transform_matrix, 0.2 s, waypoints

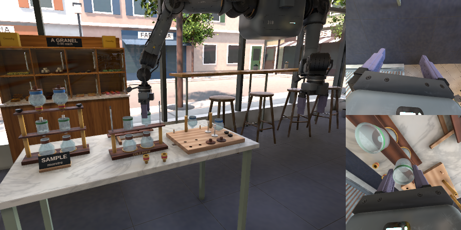R 64 -747 918, 0 0 -100, -96 28 0, 50. L 389 -50 967, 0 0 -100, 0 100 0, 94. Base. Camera 1110 -818 1181, -95 20 -25, 21 98 -2
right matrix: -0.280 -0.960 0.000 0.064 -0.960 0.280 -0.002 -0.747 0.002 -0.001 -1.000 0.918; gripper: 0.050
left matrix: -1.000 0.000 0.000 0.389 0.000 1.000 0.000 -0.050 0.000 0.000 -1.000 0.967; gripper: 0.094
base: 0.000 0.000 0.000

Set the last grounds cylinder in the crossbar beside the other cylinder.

right matrix: -0.280 -0.960 0.000 0.064 -0.960 0.280 -0.002 -0.747 0.002 -0.001 -1.000 0.907; gripper: 0.042
